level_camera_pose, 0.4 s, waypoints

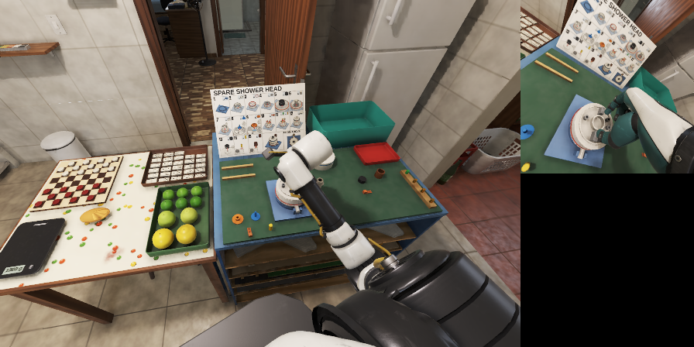R 104 525 483, 0 100 0, -2 0 100, 19, tips 15 23 124, 16 71 126, 6 43 74, -10 40 66, -21 39 59. Base. Camera 701, 0 73 68, 100 0 0
R526631371500600500498500600019t500500500i500500500m500500500r500500500l500500500 B500500500

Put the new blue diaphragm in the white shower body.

R507638361500600500455500589009t500507499i500492500
